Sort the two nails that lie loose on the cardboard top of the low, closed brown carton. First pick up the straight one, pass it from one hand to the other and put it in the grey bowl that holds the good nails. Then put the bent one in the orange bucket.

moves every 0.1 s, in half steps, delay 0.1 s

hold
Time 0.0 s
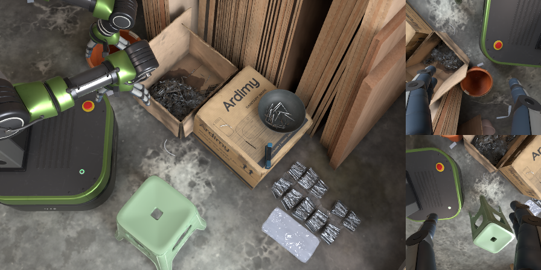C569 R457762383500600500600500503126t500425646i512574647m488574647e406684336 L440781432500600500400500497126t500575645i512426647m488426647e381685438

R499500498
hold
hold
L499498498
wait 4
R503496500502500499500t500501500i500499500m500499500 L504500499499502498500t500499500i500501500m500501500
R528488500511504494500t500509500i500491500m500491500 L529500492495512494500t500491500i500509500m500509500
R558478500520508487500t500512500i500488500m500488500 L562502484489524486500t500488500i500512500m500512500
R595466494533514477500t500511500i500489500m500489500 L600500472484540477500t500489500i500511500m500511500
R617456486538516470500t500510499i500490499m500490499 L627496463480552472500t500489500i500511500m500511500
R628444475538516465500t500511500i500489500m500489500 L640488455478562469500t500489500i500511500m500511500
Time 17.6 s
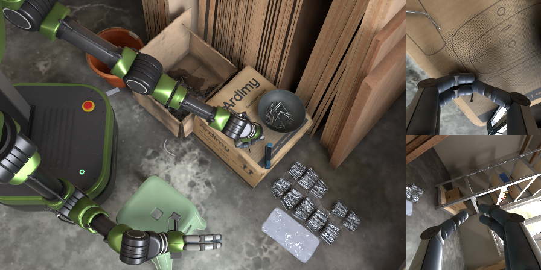C569 R529784283600493505494403477019t500481646i512517647m488517647e411818315 L566851383507600502598493521000t500506629i512494631m488494631e470766407

hold
hold
Lt500497499i500503499m500503499
hold
hold
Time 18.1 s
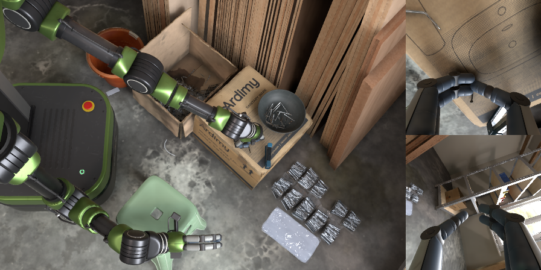C569 R529784283600493505494403477019t500481646i512517647m488517647e411818315 L566852383507600502598493521000t500505628i512493630m488493630e470765407

Lt500496498i500504499m500504499
hold
Lt500495497i500505498m500504498
hold
Lt500494497m500505498
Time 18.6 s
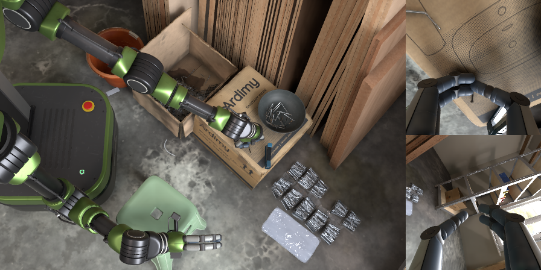C569 R529784283600493505494403477019t500481646i512517647m488517647e411818315 L566852383507600502598493521000t500505628i512494630m488494630e470765407

hold
Lt500493496i500506497m500506497
hold
Lt500492495i500507497
hold
L494502502t500491494i500508496m500507496
L494498502
L494490502
L494484502t500489493i500509495m500508495
L496478501
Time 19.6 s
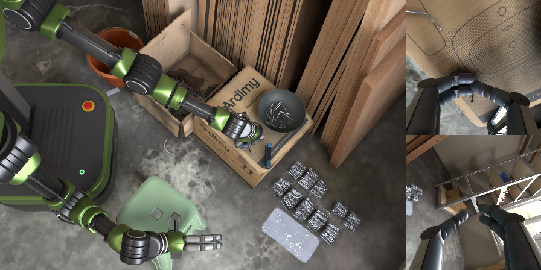C569 R529784283600493505494403477019t500481646i512517647m488517647e411818315 L566851383507600502598493521000t500504628i512494630m488494630e469769407

L496474501
L496478501
L497486502
L498492501
hold
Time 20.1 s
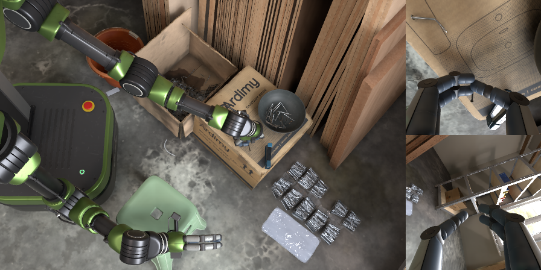C569 R529784283600493505494403477019t500481646i512517647m488517647e411818315 L565847383507600502598493521000t500504628i512493630m488494630e465775408

hold
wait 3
L500498500
L502498499
hold
L500498500
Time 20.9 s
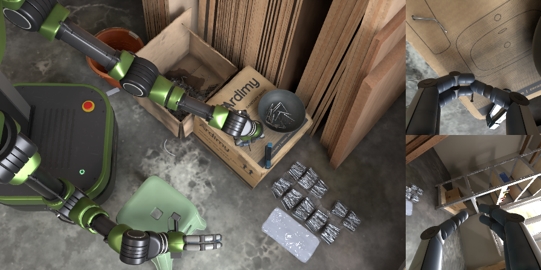C569 R529784283600493505494403477019t500481646i512517647m488517647e411818315 L566847383507600502598493521000t500504628i512493630m488494630e466774408

hold
hold
R506500531500494500500 L496476508495498504500
R514504563500488500500 L490452516488496507500
R521506603501480502500 L475430533476490514500
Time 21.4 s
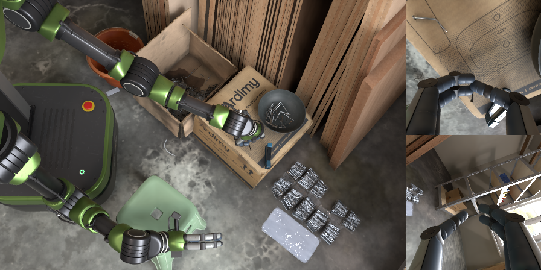C569 R530784285600493507495403477019t500481646i512517647m488517647e411818315 L566845383506600501598494521000t500504628i512493630m488494630e466774408

R524508627501474502500 L458424544465484520500
R521510642501470502500 L445424556459480525500
R517514647500470503500 L437430565456478528500
R510514648500470503500 L433436576456480528500
R506516649501470504500 L429440584457482526500t500489492m500510494
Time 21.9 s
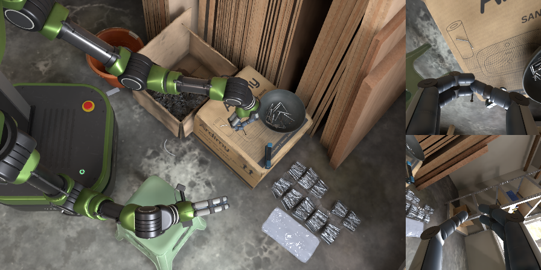C569 R535787314596494526501403476019t500481646i512517647m488517647e412818320 L556830393492596474593516532000t500504628i512493630m488494630e461785420

R499516646501470504500 L427444588461486525500
R494518647501470504500 L427448591466488525500
R488520645501470504500 L426452590467490523500
R483524646501470504500 L424456588471490521500
R476526644501470504500 L433462576475492520500
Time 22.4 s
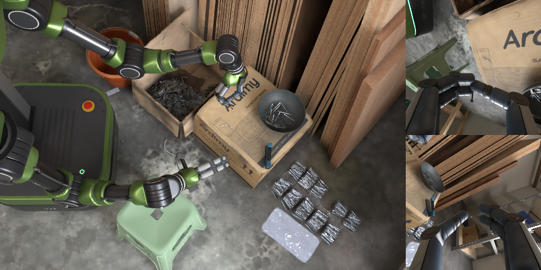C569 R534791347589497546509403476019t500481646i512517647m488517647e412818324 L540818412481583448585541534000t500504628i512493630m488494630e455794435

R471528643501470507500 L444470562480496516500
R467532641501472507500 L464482539
R464536638499472508500
R460544636499474508500
R459550632497476510500
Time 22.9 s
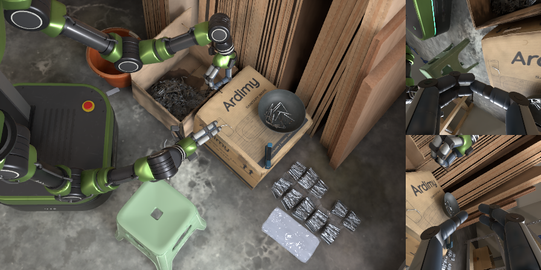C569 R528799379577501564519404479019t500481646i512517647m488517647e411818329 L531813422476575438580551531000t500504628i512494630m488494630e451797443

R470556626497480510500 L500498500
R488556617497484510500
R520538596
R542516572
R540498540
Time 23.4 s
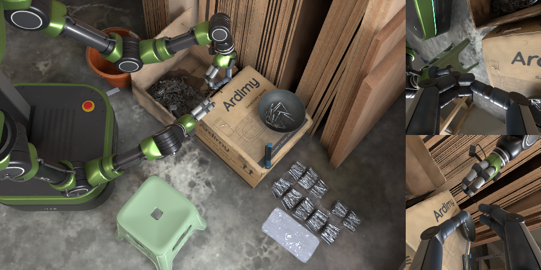C569 R525810405569507572527405483019t500481646i512517647m488517647e413818333 L531813422476575438580552531000t500504628i512494630m488494630e452797443

R522496518
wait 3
R499498498
hold
R499498496
R501498494
hold
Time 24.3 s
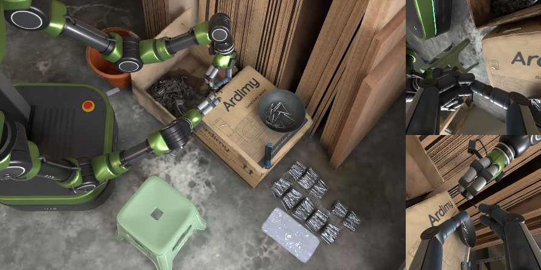C569 R529809408568507573527405483019t500481646i512517647m488517647e419816336 L531813422476575438580552531000t500504628i512494630m488494630e452797443

hold
hold
R505500506
R511500514
R521500524
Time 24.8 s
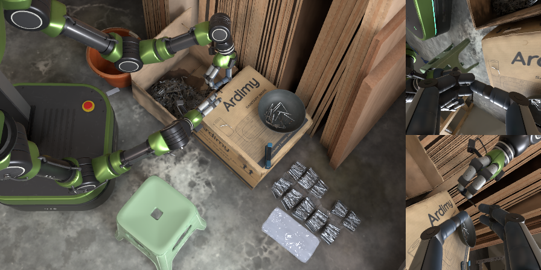C569 R530809408568507573527405483019t500481646i512517647m488517647e419816336 L531813422476575438580552531000t500504628i512494630m488494630e452797443

R527498527
R526498526
R520498522502502499500
R511500514
hold
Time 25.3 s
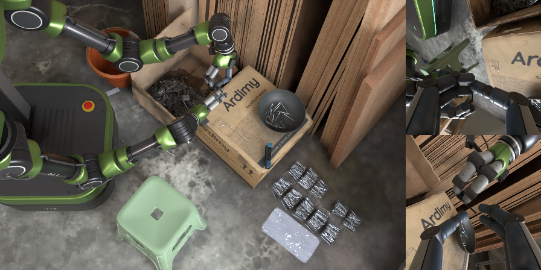C569 R535810413569506572527405483019t500481646i512517647m488517647e425814339 L531813422476575438580552531000t500504628i512494630m488494630e452797443

R503498500500500500500
hold
hold
R499496498t500505500i500496500m500496500
Rt500506500i500495500m500495500
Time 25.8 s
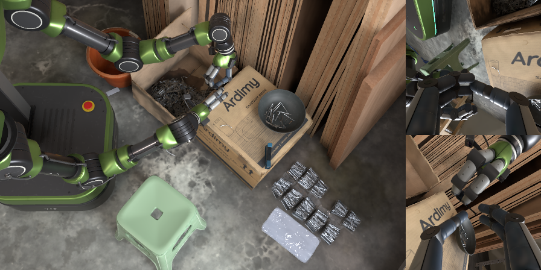C569 R536810414569506572527405483018t500482646i512517647m488517647e425814339 L531813422476575438580552531000t500504628i512494630m488494630e452797443

Ri500495500m500495500
R499498498t500506500i500494500m500494500
Rt500506500i500495500m500495500
Rt500506500i500494500m500494500
Rt500505500i500494500m500494500
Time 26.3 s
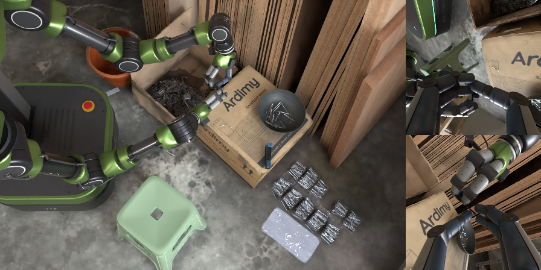C569 R536809414569506572527405482002t500490646i512510647m488510647e425814339 L531813422476575438580552531000t500504628i512494630m488494630e452797443

Rt500502499i500498499m500498499
Rt500505497i500497498m500497498
Rt500506497i500497498m500497498
Rt500504498m500498499
L500498500500498500500
hold
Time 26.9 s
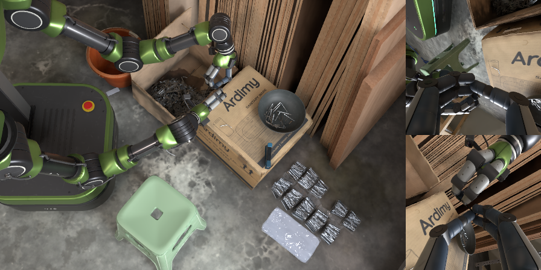C569 R536809414569506572527405483000t500494645i512507646m488505645e425814339 L531813422476575438580552531000t500504628i512494630m488494630e452797443

Rt500504499i500496499
Rm500498499
Rt500504498 Lt500496495i500504496m500504496
Rt500505498i500495498 Lt500508500i500494499m500494499
Rm500497499 Lt500512501i500489500m500489500
Rt500503499i500496498m500499500 Lt500514502i500488501m500487501
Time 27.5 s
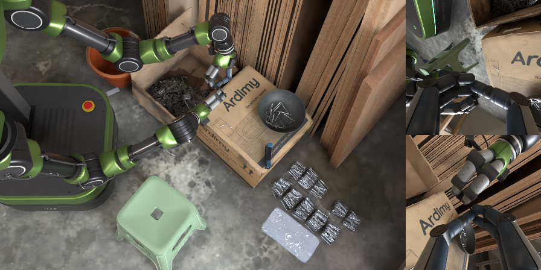C569 R536809414569506572527405482000t500495645i512507647m488505645e425814339 L531813422476575438580552532000t500504627i512494629m488493629e452797443

Lt500513502i500490501m500490501
hold
Rm500498499 Lt500504501
Ri500495498
Rt500504498
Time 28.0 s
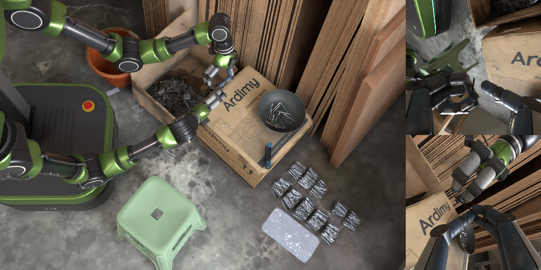C569 R536809414569506572527405482000t500495645i512506646m488505646e425814339 L531813422476575438580552532024t500521629i512480630m488480630e452797443

L498498501
Rm500498499 L499490518
Rm500497499 L500482536
L504478553503494500500
R502498499499500498500t500504498i500494497 L506482559508486501500
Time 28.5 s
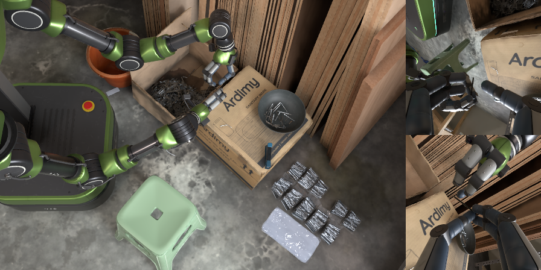C569 R536809414569506572527405482000t500495645i512506646m488504645e425814339 L531811425476575438580552532024t500521630i512480630m488480630e452796444

R512500498489498493500 L507496553515474503500
R526502497479494486500t500505498 L507508541522464505500
R542506495466492476500m500497499 L507520528525456506500
R553510493456490471500 L506524521524454504500
R561510493451488467500 L504524518520458502500
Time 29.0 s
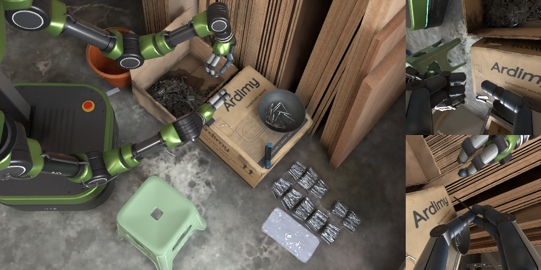C569 R541810413567510574518402497000t500495645i512506646m488504645e429812341 L533812435488582444568548556024t500521630i512480630m488480630e452796446

R562510494450488466500t500506497i500494497m500496498 L501520514516466500500
R562510494450488466500t500507497i500493497 L499512508511480501500
R562510494450490466500t500508497i500492497m500495498
R561510493450490466500 L500498500503498500500
R561510493450490466500
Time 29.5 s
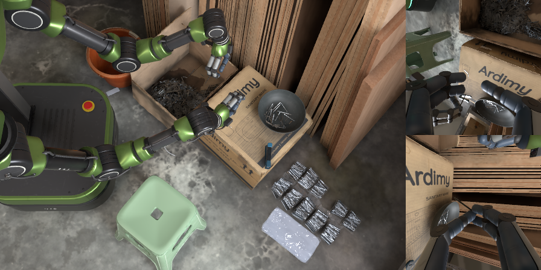C569 R555813412564521574491406534000t500496645i512506646m488504645e439806345 L534816438497587450555543572024t500521630i512480630m488480630e449799444

R561510493449488464500t500508496i500491496m500495498
R562510494449488464500
R562510494449488464500
R562510494451490465500
R560510496451490465500
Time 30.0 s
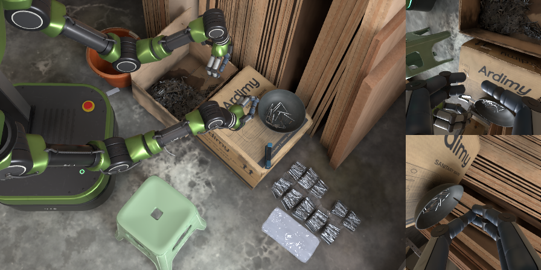C569 R568816410564532570465432564000t500496644i512506646m488504645e447800349 L534816438497587451555542572024t500521630i512480630m488480630e449799444

R557512495453490466500
R554518498459492471500
R546526500467494478500
R537538504480496485500
R526546507
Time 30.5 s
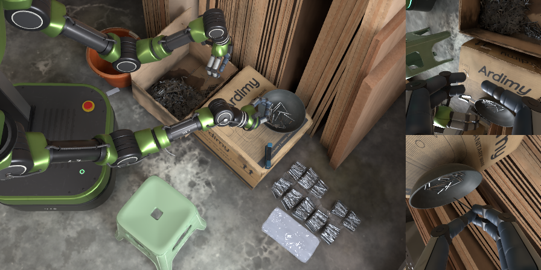C569 R581822410567539563447466578000t500496644i512506646m488504645e455791354 L534816438497587451555542572024t500521630i512480630m488480630e449799444

R522552508498500497500
R519552508
R517548505
R511538504
R507522502
